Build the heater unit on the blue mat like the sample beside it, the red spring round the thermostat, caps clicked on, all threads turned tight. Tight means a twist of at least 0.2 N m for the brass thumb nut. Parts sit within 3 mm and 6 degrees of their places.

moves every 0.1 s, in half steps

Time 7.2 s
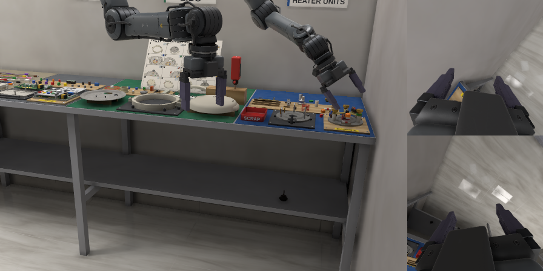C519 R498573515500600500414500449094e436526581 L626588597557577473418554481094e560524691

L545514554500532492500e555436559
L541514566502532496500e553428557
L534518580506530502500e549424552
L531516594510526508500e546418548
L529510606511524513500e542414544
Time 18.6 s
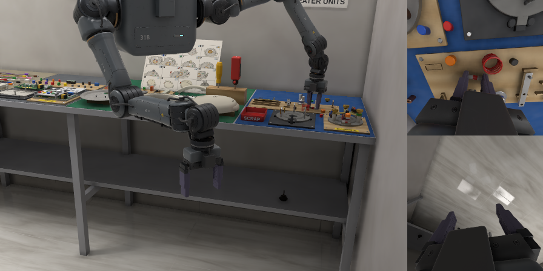C519 R498635515500600500414500449094e436588581 L627629718500600500413500549031e581498717

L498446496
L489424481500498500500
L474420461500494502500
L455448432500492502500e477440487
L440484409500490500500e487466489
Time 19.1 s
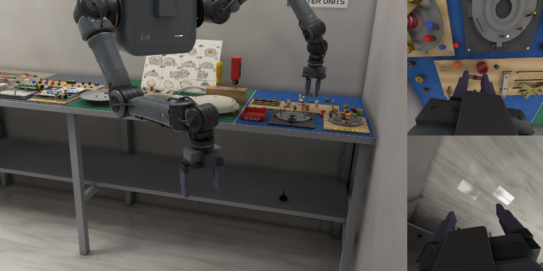C519 R498635515500600500414500449094e436588581 L620612707500600500411500545031e575481715

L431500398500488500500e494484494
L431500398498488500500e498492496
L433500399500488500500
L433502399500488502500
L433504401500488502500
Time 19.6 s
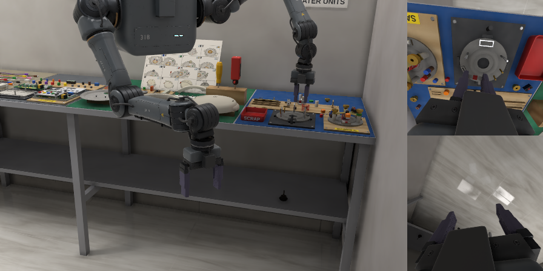C519 R498635515500600500414500449094e436588581 L601612679500600500406500534031e575480714

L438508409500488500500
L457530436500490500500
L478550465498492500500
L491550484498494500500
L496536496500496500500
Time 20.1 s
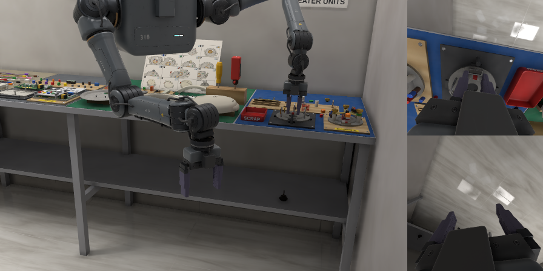C519 R498635515500600500414500449094e436588581 L593622666500600500404500526031e581494713

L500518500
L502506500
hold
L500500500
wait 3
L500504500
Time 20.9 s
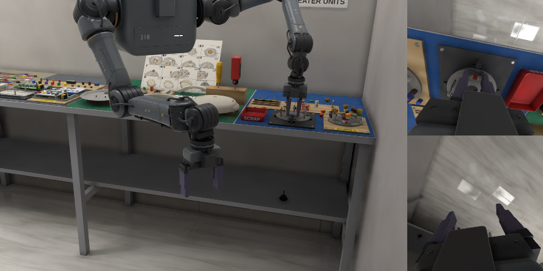C519 R498635515500600500414500449094e436588581 L593623666500600500403500526031e582497714

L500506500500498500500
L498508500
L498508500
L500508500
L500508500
